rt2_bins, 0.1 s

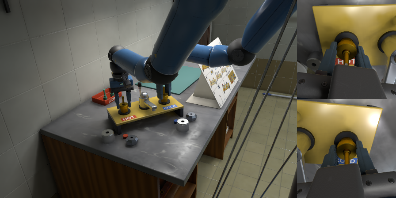R 554 -55 96, 0 0 -100, 0 -100 0, 38. L 605 136 97, 0 0 -100, -45 -89 0, 38. Base. Camera -223 631 601, 71 -54 -45, -63 -78 -5

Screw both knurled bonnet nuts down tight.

0 128 128 128 128 128 89 177 128 128 128 128 128 89 254 128 128 128
